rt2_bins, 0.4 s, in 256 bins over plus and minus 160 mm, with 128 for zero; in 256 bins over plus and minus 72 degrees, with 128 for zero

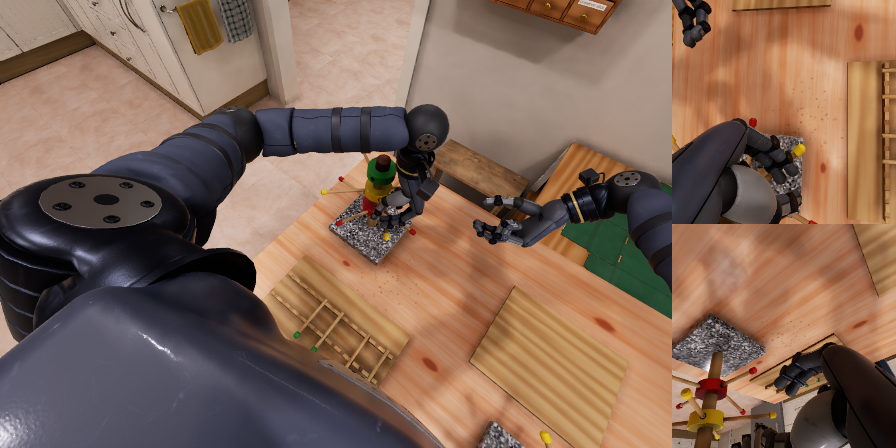R 562 -1 243, -27 95 -14, -35 -23 -91, 42, tips 15 18 125, 24 76 126, 7 75 125, -9 40 66, -21 39 59. L 429 171 227, -42 48 -77, -41 66 63, 12, tips 15 -33 124, 24 -60 125, 6 -60 126, -10 -41 65, -21 -40 59. Base. Head 38 59. Camera 104 41 762, 41 32 -86, 61 -79 0

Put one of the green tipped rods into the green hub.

0 128 128 128 128 128 128 143 128 128 128 128 128 128 128 128 128 128 128 128 128 128 128 67 149 122 95 113 117 223 128 128 128 128 128 128 128 128 128 128 129 129 128 129 129 128 128 128 128 128
